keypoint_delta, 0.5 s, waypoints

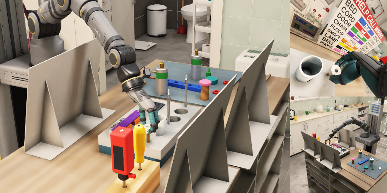R 1 579 1138, 2 100 1, 54 0 -84, 27, tips 13 19 105, 20 58 106, 5 57 105. Base. Camera 689, -1 39 92, 100 1 0

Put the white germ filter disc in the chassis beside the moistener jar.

R499511502509500485493500510t501517496i499491497m500492497
